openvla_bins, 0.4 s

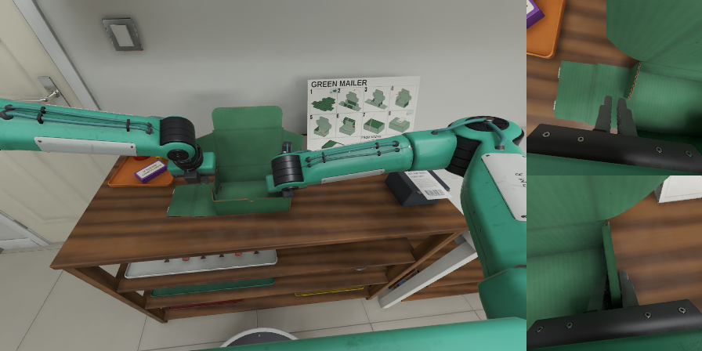R 74 41 674, 8 24 97, 99 -15 -5, 18. L -180 14 605, -2 43 90, 100 -4 4, 10. Base. Head -5 45. Camera 528, 0 -71 -71

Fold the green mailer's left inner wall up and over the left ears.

128 128 128 128 128 128 35 63 145 143 91 131 126 0 128 128 128 128 128
